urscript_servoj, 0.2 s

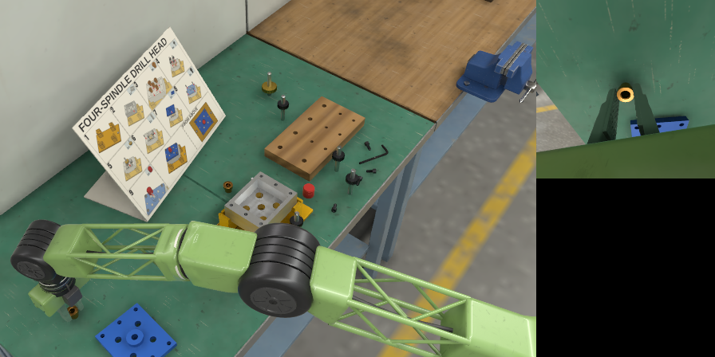R joints -19 69 37 0 74 24, 1118 354 14, 0 0 -100, -9 -100 0, 23. Torso joints 572. Base. Camera 426 695 1202, 33 -57 -75, -86 -51 0
servoj([-0.3233, 1.2029, 0.6457, -0.0001, 1.2946, 0.4154])
rq_move(198)
set_torso([0.572])
set_base([0.000, 0.000, 0.0000])

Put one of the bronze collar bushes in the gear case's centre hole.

servoj([-0.3133, 1.1586, 0.7134, 0.0001, 1.2701, 0.4055])
rq_move(223)
set_base([0.000, 0.000, -0.0001])
